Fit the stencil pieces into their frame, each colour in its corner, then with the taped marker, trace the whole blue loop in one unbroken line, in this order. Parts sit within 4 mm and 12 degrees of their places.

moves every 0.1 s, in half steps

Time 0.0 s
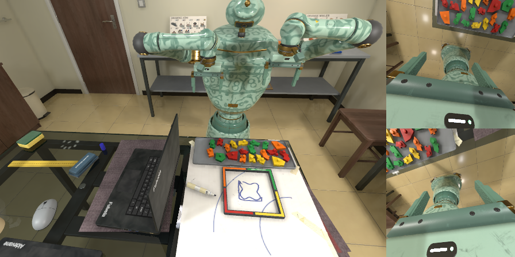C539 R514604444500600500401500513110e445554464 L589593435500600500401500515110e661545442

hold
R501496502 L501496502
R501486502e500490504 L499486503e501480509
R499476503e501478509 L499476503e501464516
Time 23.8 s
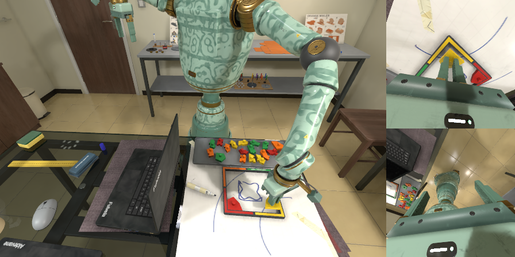C539 R428550466499600500434499575110e403498534 L566652334500600501409500458011e585544380

L504516502
L503504501500500500500
L500500500
hold
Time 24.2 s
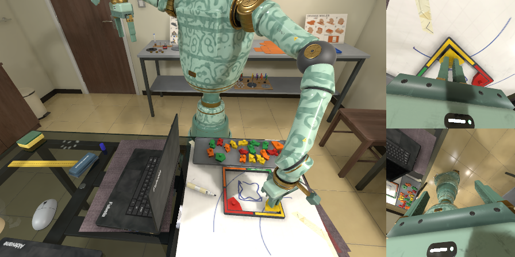C539 R428550466499600500434499575110e403498534 L567654334500600500409500458011e585546380

hold
hold
L503502501
L503504501
L503506501
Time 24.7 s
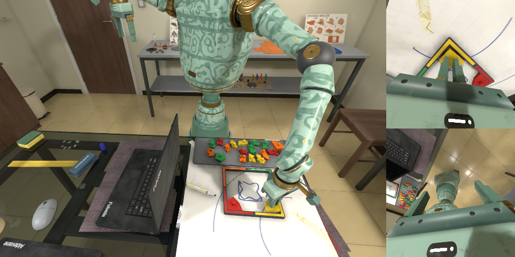C539 R428550466499600500434499575110e403498534 L567655334500600500409500458011e584547380

L502508499
L503508498
L502508496
L502506496
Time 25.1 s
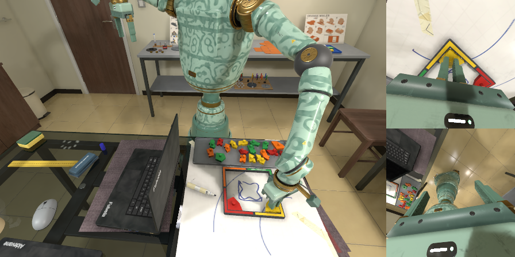C539 R428550466499600500434499575110e403498534 L567657334500600500409500458011e583549380

L502506499
L500504500
L500504500
hold
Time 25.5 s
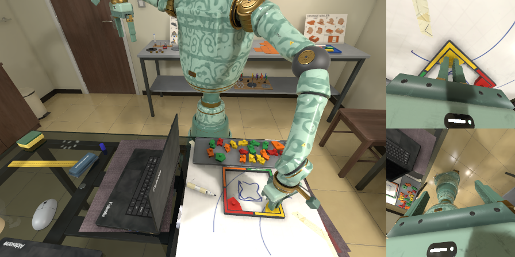C539 R428550466499600500434499575110e403498534 L568658333500600500409500458011e582550380

hold
L500500500500500500510
L500500500500500500508
L501496502
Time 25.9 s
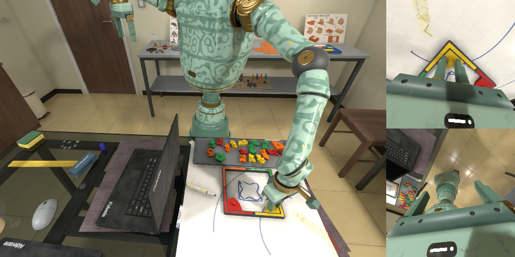C539 R428550466499600500434499575110e403498534 L568658333500600501409500458019e582550380

L501480502
L497460507500500500505
L479444531500502500500
L460440560
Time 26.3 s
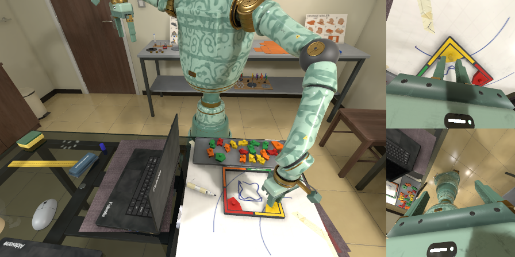C539 R428550466499600500434499575110e403498534 L566651336500600500409500459024e588543381

L443460587500504500500
L431486601500506500500
L427500606502506499500
L426502609502506499500
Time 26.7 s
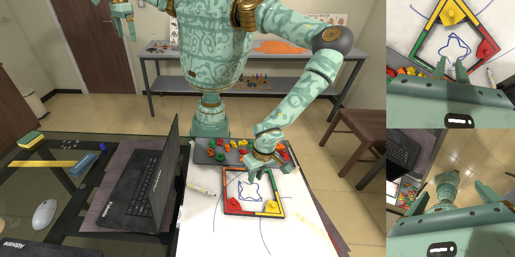C539 R428550466499600500434499575110e403498534 L552646356500600499407500462024e593538383

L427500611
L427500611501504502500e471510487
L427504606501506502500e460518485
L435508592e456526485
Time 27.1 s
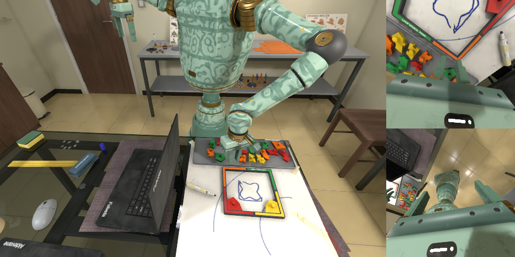C539 R428550466499600500434499575110e403498534 L536646378500600499406500466024e588540380

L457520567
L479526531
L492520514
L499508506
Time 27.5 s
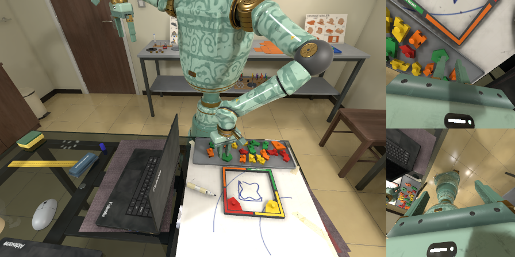C539 R428550466499600500434499575110e403498534 L530650388500600500406500466024e582545379

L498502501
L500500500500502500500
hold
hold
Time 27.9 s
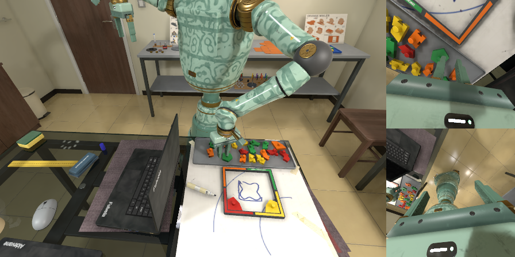C539 R428550466499600500434499575110e403498534 L530651388500600500406500467024e581546379

hold
L514500500
L528500499
L533500501500502500500
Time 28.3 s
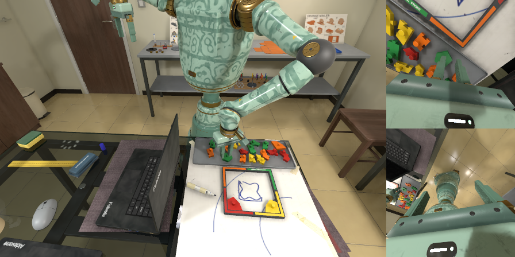C539 R428550466500600500434499575110e403498534 L533651388500600500406500467024e583545379

L531498500
L520498502500502500500
L510500501
hold
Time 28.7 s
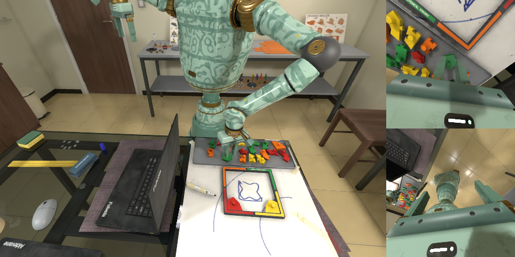C539 R428550466499600500434499575110e403498534 L537651388500600500405500468024e587544380

hold
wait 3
L495506515
L491516527
L494522525
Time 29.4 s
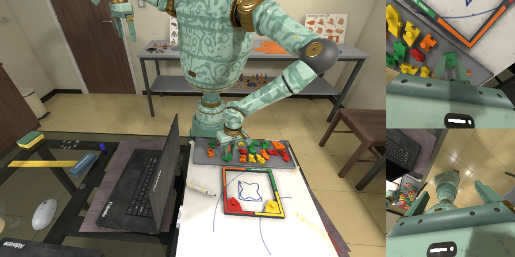C539 R428550466499600500434499575110e403498534 L536652391500600500405500468024e585545380

L497524514
L499520506
L501512502500500500483
hold
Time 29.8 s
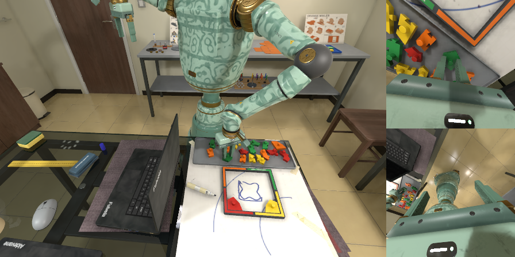C539 R428550466499600500434499575110e403498534 L536657393500600500405500468011e583548380

hold
hold
L500498500
L500482500
L503462498500504500500
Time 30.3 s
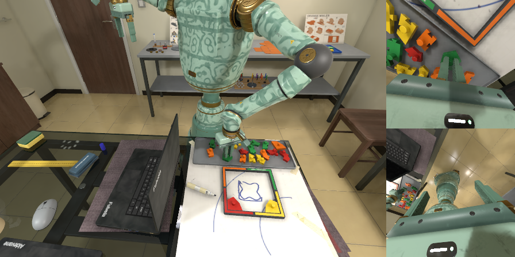C539 R428550466499600500434499575110e403498534 L536655393500600500405500468011e584547380

L519442486500522500500
L539436471500546500500
L555456459500568500500
L566482450502582499500
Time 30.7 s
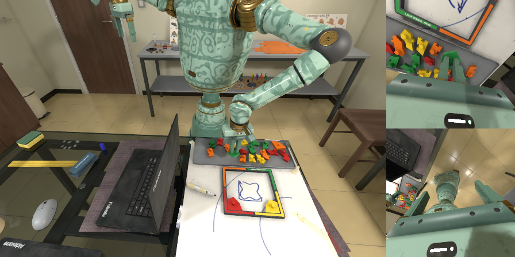C539 R428550466500600500434499575110e403498534 L543644387499600500400499499011e595538383

L568498446501588497500
L564500448499588498500
L566500450499588498500
L567502449500588500500
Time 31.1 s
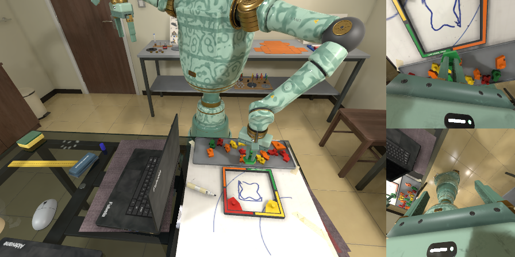C539 R428550466500600500434499575110e403498534 L557644376500600500419500559011e602533388

L567520449500584500500
L559538454497572499500
L536542471497544499500
L513536487499516498500
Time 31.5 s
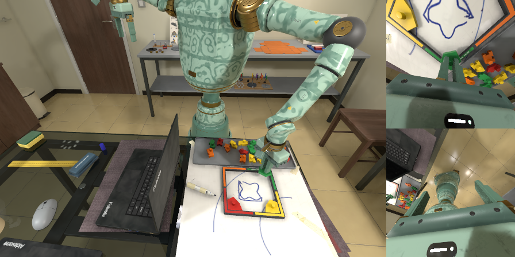C539 R428550466499600500434499575110e403498535 L569650367500600500457500590011e602534388

L502522499
L501510502
L501504502
hold
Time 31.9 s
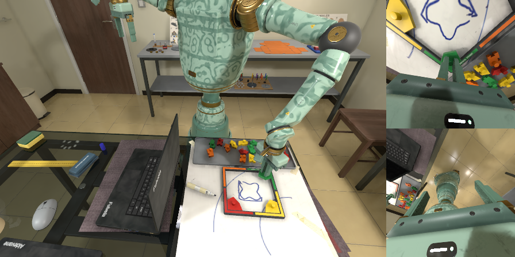C539 R428550466499600500434499575110e403498534 L569654367501600500458500591011e600536386

L500498500500502500500
hold
hold
hold
L498502501
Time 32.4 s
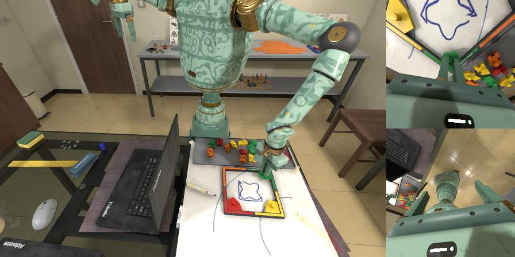C539 R428550466499600500434499575110e403498534 L569654367501600500459500591011e600536386

L498504501500502500500
L500506500
L501508502
L502508503
